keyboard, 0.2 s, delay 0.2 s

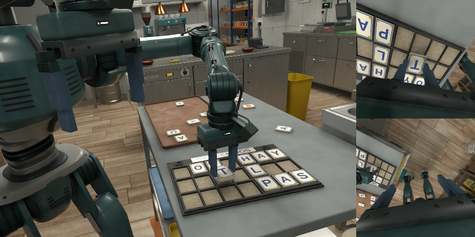R -108 102 338, 0 100 0, -59 0 -81, 110. L 78 354 549, -2 100 1, -95 -1 -31, 39. Base. Camera 404, -3 36 93, 100 9 0

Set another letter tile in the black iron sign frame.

L> f3 s11 e2 x39
